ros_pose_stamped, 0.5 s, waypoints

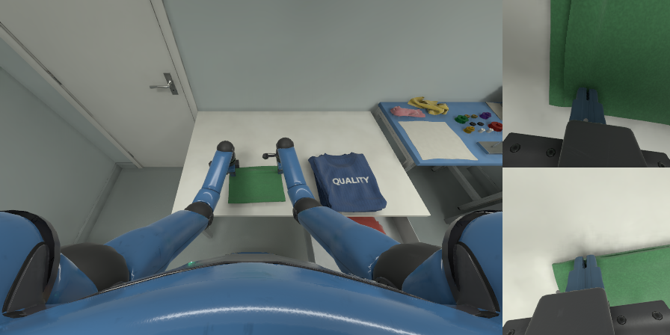R 593 -165 825, 0 -6 -100, -100 -5 0, 4. L 578 102 822, 1 -5 -100, -100 -4 -1, 2. Base. Head 0 57. Camera 98 0 1632, 54 0 -84, 0 -100 0
right_pose: {position: {x: 0.5935, y: -0.1652, z: 0.8246}, orientation: {x: 0.723, y: -0.690, z: 0.021, w: 0.019}}
right_gripper: {position: 0.0035}
left_pose: {position: {x: 0.5782, y: 0.1021, z: 0.8217}, orientation: {x: 0.719, y: -0.694, z: 0.022, w: 0.017}}
left_gripper: {position: 0.0019}
base: {forward: 0.0000, left: 0.0000, turn_left: 0.000}
head: {pan: 0.000, tilt: 0.999}

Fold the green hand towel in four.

right_pose: {position: {x: 0.5985, y: -0.1655, z: 0.8235}, orientation: {x: 0.723, y: -0.690, z: 0.018, w: 0.022}}
right_gripper: {position: 0.0375}
left_pose: {position: {x: 0.5830, y: 0.1033, z: 0.8185}, orientation: {x: 0.719, y: -0.694, z: 0.019, w: 0.020}}
left_gripper: {position: 0.0355}
base: {forward: -0.0001, left: 0.0000, turn_left: 0.000}
head: {pan: 0.003, tilt: 1.000}
